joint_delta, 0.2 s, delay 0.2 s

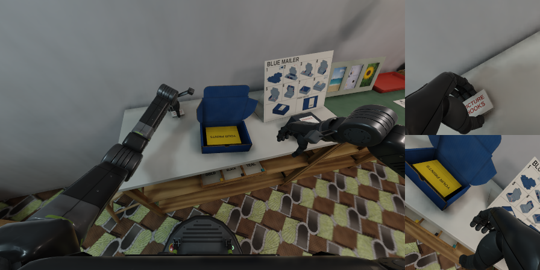R joints 17 76 -9 130 68 -74 27, 382 -320 939, -7 -2 -100, 96 26 -7, 60, tips 15 9 125, 21 84 125, 4 84 125, -13 85 121, -28 87 109. L joints 57 7 -32 59 9 -73 44, 687 140 837, 4 -9 -99, -95 -31 -1, 40, tips 15 -18 125, 21 -72 125, 4 -73 125, -12 -72 122, -27 -69 109. Torso joints 274. Base. Head 0 48. Camera 98 -2 1358, 63 0 -78, 0 -100 0

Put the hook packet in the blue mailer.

R499501501501500501500499t500500500i500500500m500500500r500500500l500500500 L496514507569507441497486t500486498i500508499m500502500r500502499l500499500 B500500500 E500500
